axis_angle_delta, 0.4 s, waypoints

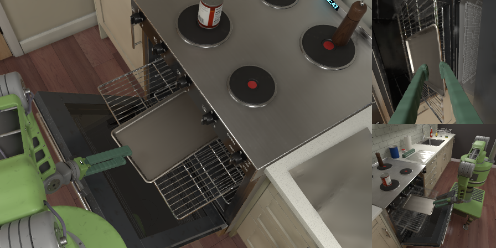R 466 -279 62, 18 -81 -55, -12 54 -83, 33. Camera -156 -156 1498, 40 -24 -88, -41 -91 6

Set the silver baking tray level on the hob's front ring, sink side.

position: 0.2 -1.0 -4.3; rotation: 0.36 0.03 -0.93 3.2
